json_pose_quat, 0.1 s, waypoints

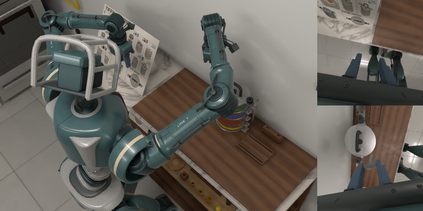R 518 -128 362, 5 -13 -99, -94 -34 0, 28. L 336 237 284, 0 -1 -100, 0 -100 1, 40. Base. Camera -218 -760 1378, 35 51 -78, 74 -67 -10
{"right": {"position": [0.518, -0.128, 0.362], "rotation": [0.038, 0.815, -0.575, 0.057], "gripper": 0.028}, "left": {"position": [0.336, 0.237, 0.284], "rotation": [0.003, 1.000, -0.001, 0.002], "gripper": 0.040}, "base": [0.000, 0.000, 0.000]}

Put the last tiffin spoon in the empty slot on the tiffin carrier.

{"right": {"position": [0.537, -0.107, 0.370], "rotation": [0.017, 0.763, -0.642, 0.073], "gripper": 0.000}, "left": {"position": [0.337, 0.237, 0.284], "rotation": [0.003, 1.000, -0.009, 0.002]}, "base": [0.000, 0.001, 0.000]}
